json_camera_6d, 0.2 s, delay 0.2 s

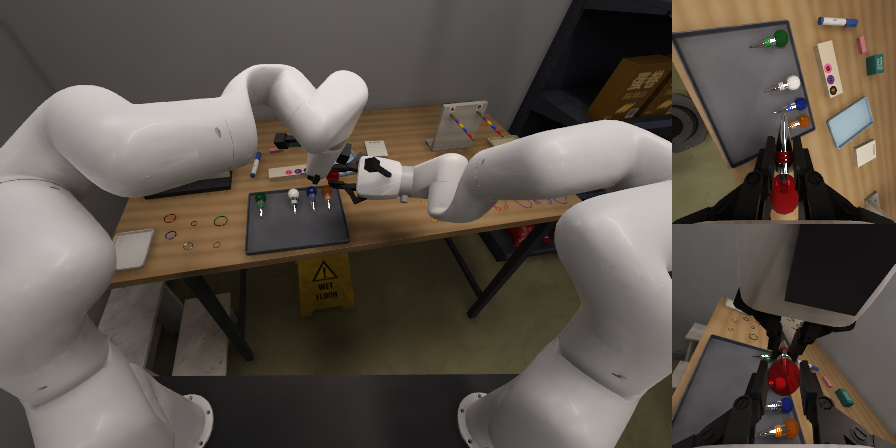R 9 -120 726, -99 -10 14, 12 -98 16, 33. L -50 -133 716, -25 32 91, 15 -92 36, 19. Camera 644, 0 -66 -75
{"right": {"position": [0.009, -0.120, 0.726], "rotation": [-0.118, -0.179, -0.977, 0.123, -0.979, 0.164], "gripper": 0.033}, "left": {"position": [-0.050, -0.133, 0.716], "rotation": [-0.957, -0.224, -0.186, 0.146, -0.921, 0.360], "gripper": 0.019}}

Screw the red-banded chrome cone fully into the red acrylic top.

{"right": {"position": [0.006, -0.120, 0.727], "rotation": [-0.014, -0.736, -0.677, 0.168, -0.669, 0.724], "gripper": 0.000}, "left": {"position": [-0.050, -0.133, 0.716], "rotation": [-0.957, -0.224, -0.186, 0.146, -0.921, 0.361], "gripper": 0.000}}
